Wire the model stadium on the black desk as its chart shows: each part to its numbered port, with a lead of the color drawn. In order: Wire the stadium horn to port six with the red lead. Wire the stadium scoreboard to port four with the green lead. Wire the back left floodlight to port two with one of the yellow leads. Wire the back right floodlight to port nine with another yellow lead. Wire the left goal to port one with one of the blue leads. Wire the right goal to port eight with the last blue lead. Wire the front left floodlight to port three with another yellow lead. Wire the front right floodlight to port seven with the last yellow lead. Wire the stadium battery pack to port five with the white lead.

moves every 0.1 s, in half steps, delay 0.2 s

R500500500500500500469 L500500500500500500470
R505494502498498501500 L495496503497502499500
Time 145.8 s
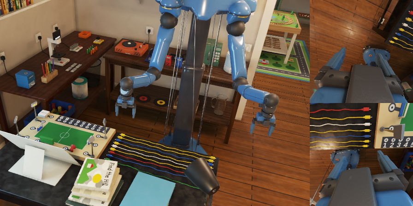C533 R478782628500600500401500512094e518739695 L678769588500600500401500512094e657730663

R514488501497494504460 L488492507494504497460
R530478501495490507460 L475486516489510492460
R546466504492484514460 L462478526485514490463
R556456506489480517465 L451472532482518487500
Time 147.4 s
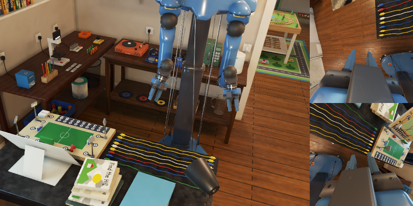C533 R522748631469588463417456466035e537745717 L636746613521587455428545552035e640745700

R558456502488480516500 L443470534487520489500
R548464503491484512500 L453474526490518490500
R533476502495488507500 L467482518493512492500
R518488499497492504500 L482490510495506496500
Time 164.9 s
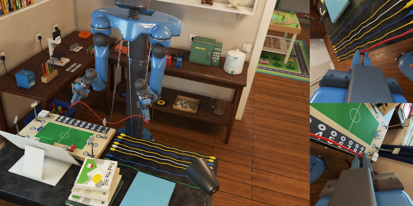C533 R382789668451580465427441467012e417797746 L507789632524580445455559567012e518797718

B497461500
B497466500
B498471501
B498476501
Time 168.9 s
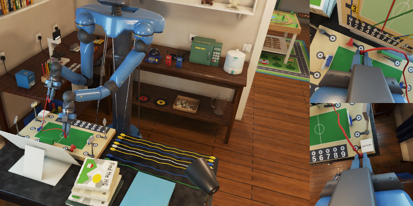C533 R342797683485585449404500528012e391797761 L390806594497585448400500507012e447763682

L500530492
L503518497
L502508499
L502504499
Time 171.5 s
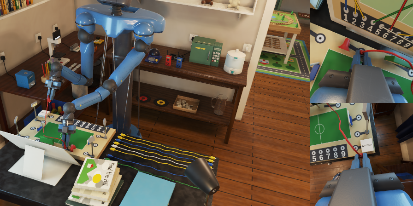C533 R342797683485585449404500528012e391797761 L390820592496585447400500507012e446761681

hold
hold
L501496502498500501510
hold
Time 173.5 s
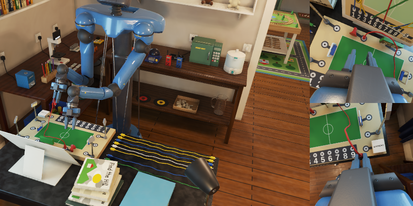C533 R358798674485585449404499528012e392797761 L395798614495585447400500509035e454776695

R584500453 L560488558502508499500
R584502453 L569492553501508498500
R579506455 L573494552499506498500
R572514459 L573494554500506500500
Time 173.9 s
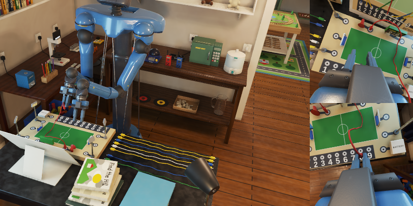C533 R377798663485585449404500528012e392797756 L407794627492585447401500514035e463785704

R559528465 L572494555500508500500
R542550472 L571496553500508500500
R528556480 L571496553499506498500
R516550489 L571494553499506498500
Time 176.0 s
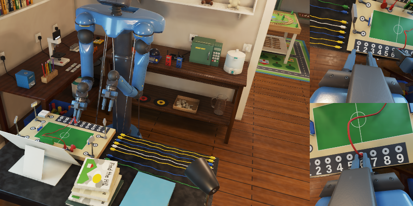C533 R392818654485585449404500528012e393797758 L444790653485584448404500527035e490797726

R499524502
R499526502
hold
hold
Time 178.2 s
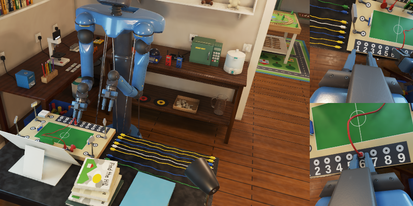C533 R393818655485585449404500529022e393797759 L444791652485584448404500527035e490797726

R507446525
R507442525500500500513 L504500499
R505440526 L510500497
R505440524500498500500 L523498493
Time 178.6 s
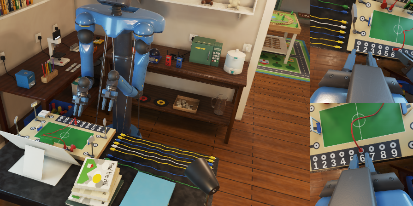C533 R394807660485585449404501529022e394797758 L444791653485584448404500527035e490797726

R504442522 L542498488
R505452517498498501500 L560500483502500499500
R503468512 L567500481
R502482508 L560498485
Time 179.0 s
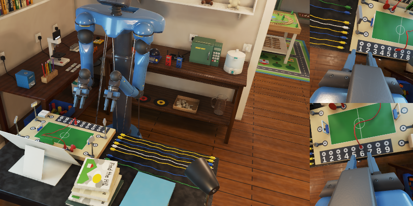C533 R395794665486585448404501527035e394797755 L451790650485584448404500527035e493797728

L541500491
L523500493
hold
hold
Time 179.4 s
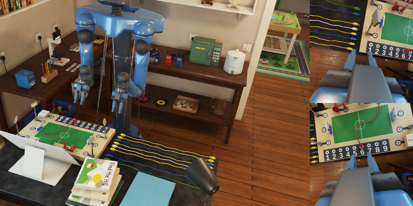C533 R395791666486584448404501527035e394797754 L462791648485585449404500527035e495797729

hold
B500502500
B500508500
B500517500
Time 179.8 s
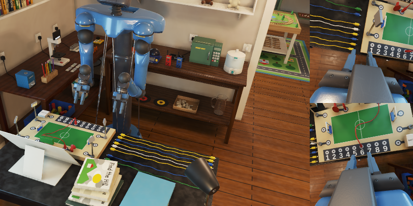C533 R395791666486584448404501527035e395797754 L463790647485585449404500527035e495797729

R504498499 B500526499
B500534499
B500541499
B501547499
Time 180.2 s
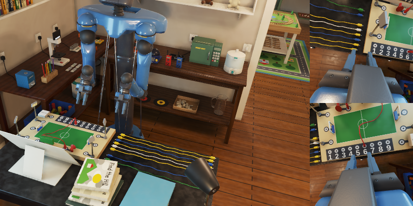C533 R403791664486584448404501527035e405797751 L470790645486585449404500527035e505797726

B501551499
B500555499
B500558499
B501559499
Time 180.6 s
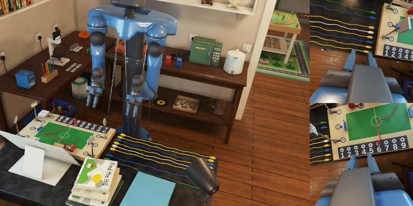C533 R423791658486584448404501527035e426797745 L491790639485585449404500528035e526797720

B501559499
B500558499
B500554499
B500550499
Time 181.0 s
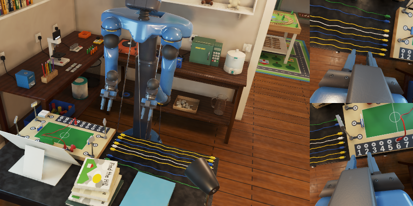C533 R448790651486584448404501528035e451797737 L516790631485585449404500528035e551797712

B501545499
B501538499
B500531499
B500523500
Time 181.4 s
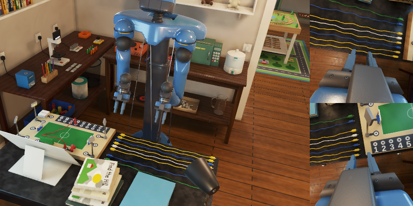C533 R469790645485584448404500528035e470797732 L536790625485585449404500528035e570797706

B500514500
B500506500
B503507500
B510515500
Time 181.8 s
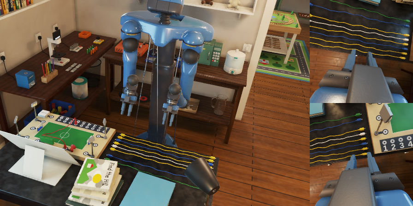C533 R477790642485584448404500528035e477797730 L544791623485585449404500528035e577797704

B518527500
B524537500
B528545500
B531550500
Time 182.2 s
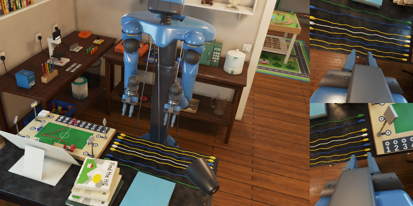C533 R482790636486584448404501528035e485797720 L549790616485585449404501528035e585797694

B533552500
B532550499
B530547499
B527543500
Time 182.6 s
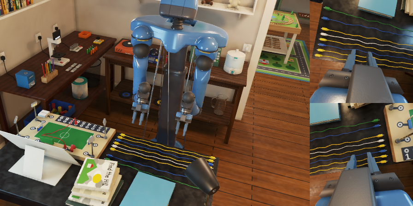C533 R500790615485584448404501528035e502797700 L567790596485585449404500528035e602797675

B522535500
B516525500
B509514500
hold
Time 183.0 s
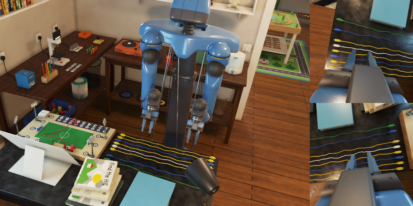C533 R514791599485584449404500528035e515797686 L581791580484585449404499529035e614797660

hold
hold
hold
hold
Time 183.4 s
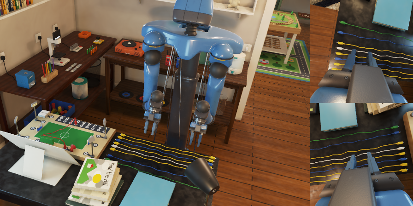C533 R515790599485584448404501528035e515797685 L582790579485585449404500529035e615797660

hold
hold
hold
R489502499503494503500 L503502495501504496500
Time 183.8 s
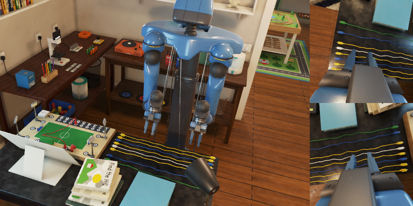C533 R515791598485584448404501528035e516797685 L583791578485585449404500528035e615797659

R479506494507488508500 L508506483501510489500
R463510488511480517500 L512510469502518479500
R449514484518470526500 L515514460502526470500
R440516480521468529500 L518516455502530464500
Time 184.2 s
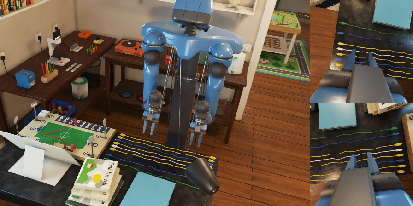C533 R512791597485585450403495522035e515796684 L583791576487586450406505534035e614797656

R438518481522468533500 L519516453501530462500
R441516484523468535500 L519516453503530460500
R445514485523470535500 L520516454504530457500
R447514484527470534500 L519514457508528458500
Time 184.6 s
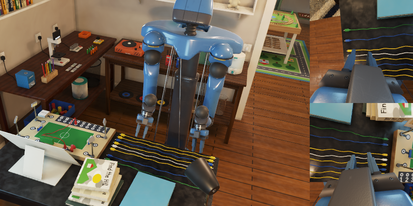C533 R499795593476588459404471495035e514795677 L587795566500588453421529554035e610795648

R447514484531472533500 L517514459510526457500
R447514484532474532500 L517514459513526459500
R447514484534474532500 L517514459515524458500
R447512484538476530500 L517514459517522459500
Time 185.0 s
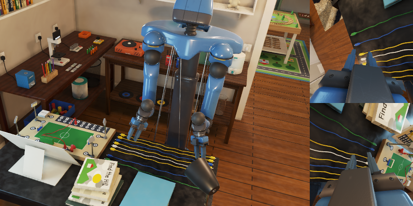C533 R487799590461588471418453466035e513794670 L591799556519588458447546571035e606793639

R449512484541478527500 L516514462519522459500
R449514484545478524500 L516512462523520460500
R449514484546480522500 L515512460528518460500
R449514484548482521500 L515514460530516460500
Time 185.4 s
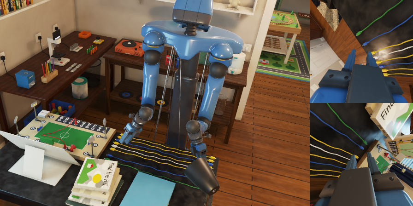C533 R476802586446584489438452438035e512791661 L595802547540585465475547585035e601789630

R450514486549484519500 L517514459530516460500
R448512486547484517500 L517514459530516462500
R450512486543482519500 L517514459530516462500
R456514484537478520500 L510516464526520461500
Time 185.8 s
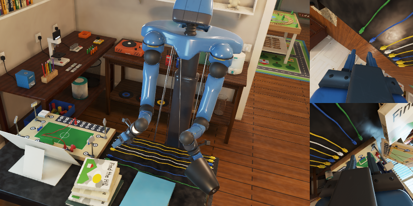C533 R464805583434575511454472416035e510786651 L599805538561576478499529596035e596782619

R464518486533474519500 L500520473523526464500
R490526488528474517500 L484528488518524470500
R516534489523478514500 L471534500512520476500
R525538493514486511500 L475536505506514486500
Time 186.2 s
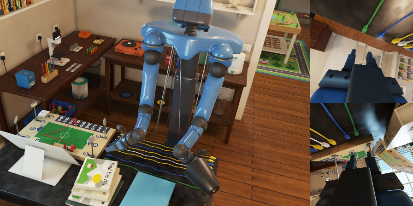C533 R455809579422560518472492404035e510784648 L600809531578560480520507598035e591777614

R522534496506494505500 L483532505502506493500
R514524498502498501500 L490522503
R504514499 L496512501
R500508500 L501506502
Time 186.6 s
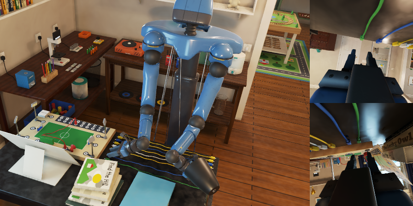C533 R460817578417553517480500402035e512784648 L595817532582552476528500596035e588776614

L501502502
hold
hold
hold
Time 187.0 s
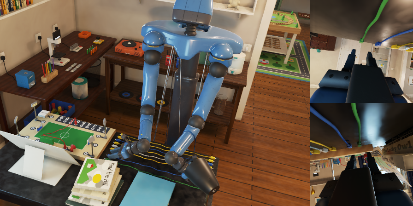C533 R460818578417553517481500402035e512784648 L595818532582553476528500596035e588776614

R496504501500504500496 L504504499500502500496
R492510502500506500490 L509510495500504500490
R487516504500510500500 L517516493500506500500
R485520505500514500487 L518520490500506500494
R487522504500512500500 L516522491500506500500
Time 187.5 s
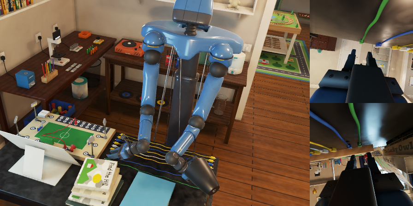C533 R459820578417553519477500403035e511783646 L596820531581553475530500595025e589777615

R488522503500508500500 L513524494
R492524502 L508524498
R496522501 L504522499
R496518501 L504518499
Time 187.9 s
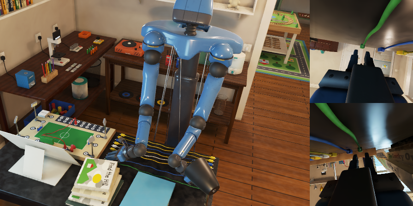C533 R456825579419553526470500405022e510780642 L600825529580553472533500595023e590777614

R496512501 L502512499
R498506501 L500506500
hold
hold
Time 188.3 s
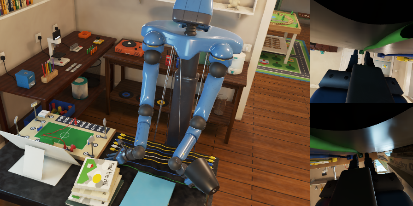C533 R455828579419553526470500405022e509779641 L600828529580553472533500594023e590777614

R500502500499500498478 L500500500500500500478
hold
hold
hold
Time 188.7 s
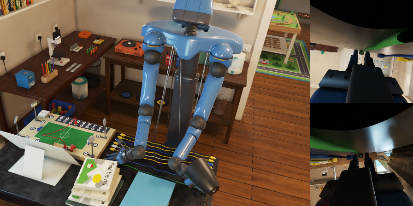C533 R455828579419553526470500405022e509780641 L600828529580553472533500594015e590777614

hold
hold
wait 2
R500496500 L500496500
R501488502 L500488500501500502500
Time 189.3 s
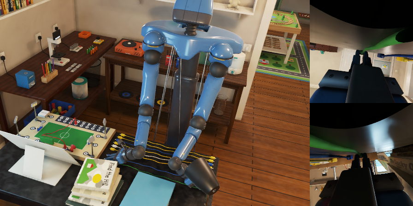C533 R455828579419553526470500405012e509780641 L600828529580553472533500594012e590777614

R504474505496502499500 L500474506497498505500
R507462510489504497500 L501462516493496511500
R516454520474508491500 L501452531485490521500
R526450532462512486500 L501448546478486532500
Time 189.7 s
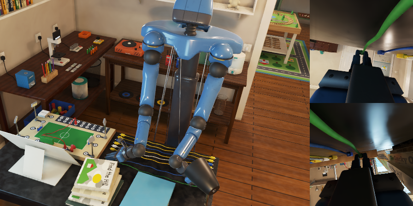C533 R456823580420555524468497405012e510782645 L600823531578556471532504595012e592780617

R530446537458516483500 L499446554473484537500
R530444539456516484500 L501444558472482540500
R532446538454516485500 L501446558472480540500
R532450538453516483500 L501450558474480539500
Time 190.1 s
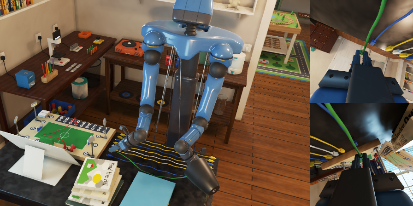C533 R462812587430570512457472414012e511789657 L600811542564570467516529594012e599788630

R531452541455516482500 L503452560474480539500
R530456545455516482500 L506456561472480540500
R531456547453516483500 L508458562473482541500
R531456549453516483500 L509456564473482541500
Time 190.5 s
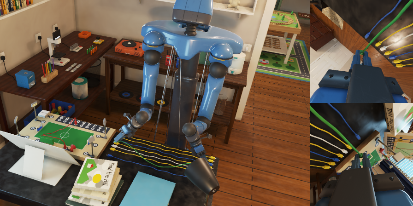C533 R469801596440580492443451434012e511794670 L600801555546579460491549586012e605793641

R529458550455516482500 L509458564472480540500
R526462546459514483500 L507462560473482537500
R520472534469512488500 L505472544481486528500
R513482521481508493500 L504482528489492518500
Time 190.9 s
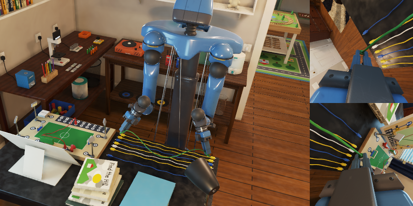C533 R476792607449581471430441460012e513796684 L602792569528580447464559572012e613796654

R507492508491504497500 L501492512495496510500
hold
R499500498
hold
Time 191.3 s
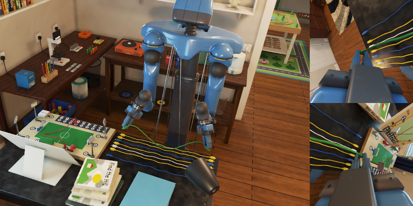C533 R478789610451580465426440468012e513797688 L602789573522580444456560567012e615797658

hold
hold
hold
hold
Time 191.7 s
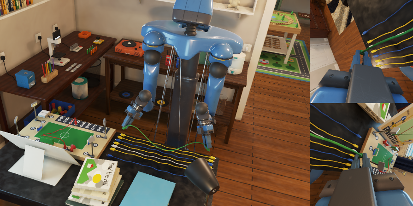C533 R477789610451580465426440468012e513797688 L602789573523580444456560567012e615797658

hold
hold
hold
hold
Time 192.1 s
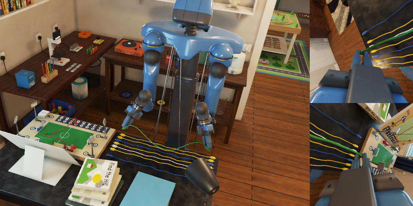C533 R477789610451580465426440468012e513797688 L602789573523580444456560567012e615797658

B496496500
B488489500
B480482500
L497494509 B473476500
B468471500
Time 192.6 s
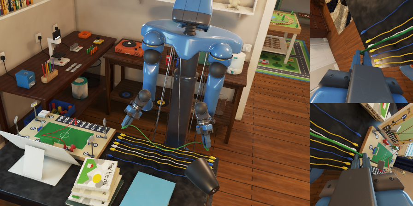C533 R475790614450580466427440468012e511797694 L600790577522580445456559567012e612797664

B465467500
B464467499
B465468499
B468471500
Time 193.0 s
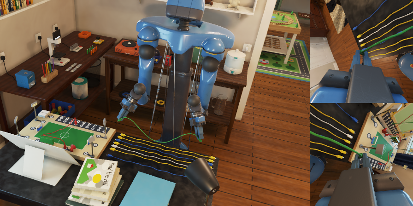C533 R466789634451580465426440468012e502797712 L591789597523580444456560567012e603797682

B474476500
B480482500
B488489500
B496495500
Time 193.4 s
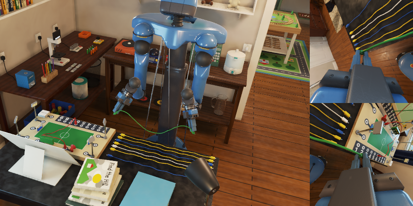C533 R458789649451580465426440468012e495797727 L583789612523579444456560567012e596797697

B500494500
B500487500
B500477500
B500468500
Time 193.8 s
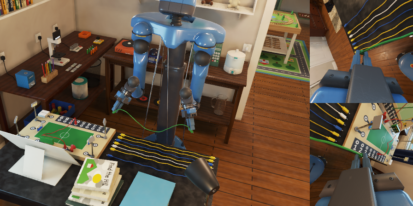C533 R456789650450580466427440468012e491797729 L581790613522580444456559567012e593797699

B500460499
R494502502499500498500 B500455499
B500450500
B500446500
